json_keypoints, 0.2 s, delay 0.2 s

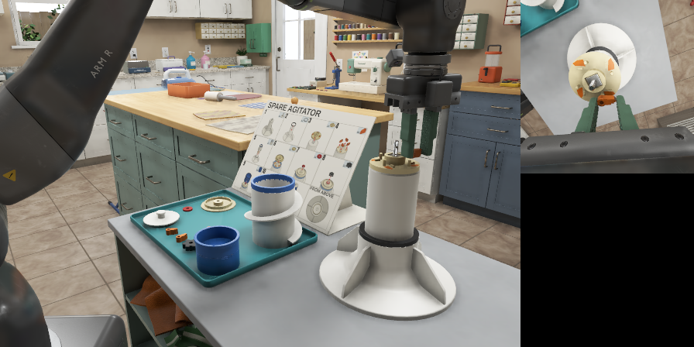R 346 -583 264, 0 0 -100, 33 -94 0, 27. Base. Camera -296 -319 437, 95 0 -31, -1 -100 -2
{"arm": {"points": [345.3, -583.1, 383.9, 337.9, -560.8, 263.9, 353.4, -605.4, 264.0]}, "base": [0.0, 0.0, 0.000]}

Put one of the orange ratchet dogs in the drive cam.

{"arm": {"points": [346.1, -583.3, 374.2, 338.6, -562.4, 254.3, 353.3, -603.8, 254.2]}, "base": [0.0, -0.1, 0.000]}
